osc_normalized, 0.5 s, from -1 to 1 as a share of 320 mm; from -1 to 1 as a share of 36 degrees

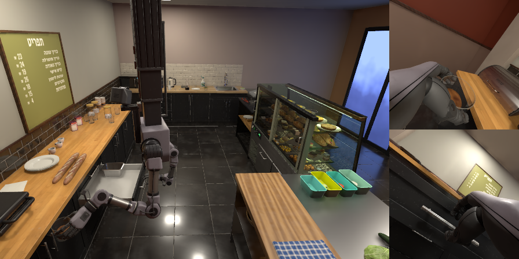R 53 -325 43, 79 -22 -58, 55 -15 82, 36, tips 15 22 125, 23 73 125, 5 72 126, -13 72 121, -33 71 110. L 536 408 402, 85 -17 -50, -19 -98 0, 78, tips 15 0 124, 25 -92 125, 5 -93 125, -15 -91 121, -36 -86 109. Base. Camera 182 1371 1287, -31 -87 -39, -95 33 2

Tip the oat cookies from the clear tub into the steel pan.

[-0.080, -0.044, 0.127, 0.000, 0.000, 0.000, 0.28, 0.000, 0.000, 0.000, 0.000, 0.000, 0.000, 0.000, 0.000, 0.000, 0.000, 0.000, 0.000, 0.000, 0.000, 0.000, -0.028, -0.016, -0.264, 0.003, -0.004, -0.254, -0.30, 0.000, 0.000, 0.000, 0.000, 0.000, 0.000, 0.000, 0.000, 0.000, 0.000, 0.000, 0.000, 0.000, 0.000, 0.000, 0.000, 0.000, 0.000]
